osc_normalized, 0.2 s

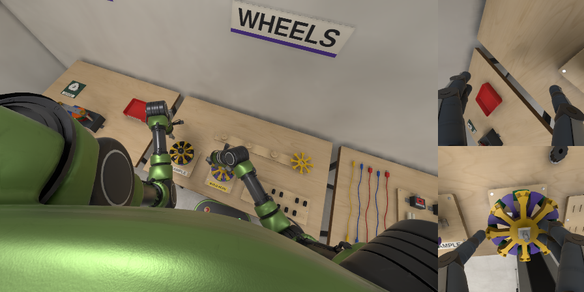R 342 86 110, 0 0 -100, -11 -99 0, 85, tips 0 -51 145, 12 51 146, -12 51 146. L 488 405 147, 51 23 -83, -75 -34 -56, 126, tips 0 75 145, 12 -74 147, -12 -74 147. Base. Camera 90 18 963, 39 11 -91, 27 -96 0

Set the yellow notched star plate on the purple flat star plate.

[0.000, 0.003, 0.019, 0.000, 0.000, 0.000, -0.57, 0.000, -0.035, 0.000, 0.000, 0.039, 0.000, 0.000, 0.035, 0.000, 0.000, 0.000, 0.000, 0.000, 0.000, 0.000, -1.00, 0.000, 0.000, 0.000, 0.000, 0.000, 0.000, 0.000, 0.000, 0.000, 0.000, 0.000, 0.000]
